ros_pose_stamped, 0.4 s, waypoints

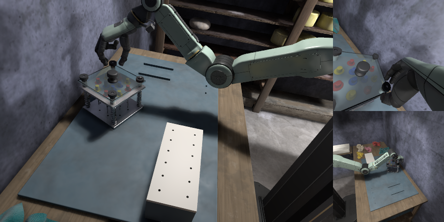R 831 -69 1051, 6 3 -100, 94 33 7, 39, tips 20 27 149, 31 85 150, 8 85 150, -13 48 79. Base. Camera 547 664 1493, 5 -75 -66, -98 -17 12
pose: {position: {x: 0.8312, y: -0.0693, z: 1.0515}, orientation: {x: 0.579, y: 0.814, z: 0.029, w: 0.018}}
gripper: {position: 0.0386}
thumb: {thumb_x: 0.0198, thumb_y: 0.0273, thumb_z: 0.1489}
index: {index_x: 0.0310, index_y: 0.0849, index_z: 0.1498}
middle: {middle_x: 0.0079, middle_y: 0.0849, middle_z: 0.1496}
ring: {ring_x: -0.0132, ring_y: 0.0483, ring_z: 0.0793}
base: {forward: 0.0000, left: 0.0000, turn_left: 0.000}

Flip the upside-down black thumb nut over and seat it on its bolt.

pose: {position: {x: 0.8314, y: -0.0694, z: 1.0599}, orientation: {x: 0.579, y: 0.814, z: 0.029, w: 0.018}}
gripper: {position: 0.0387}
thumb: {thumb_x: 0.0200, thumb_y: 0.0275, thumb_z: 0.1489}
index: {index_x: 0.0311, index_y: 0.0848, index_z: 0.1498}
middle: {middle_x: 0.0079, middle_y: 0.0855, middle_z: 0.1497}
ring: {ring_x: -0.0132, ring_y: 0.0488, ring_z: 0.0791}
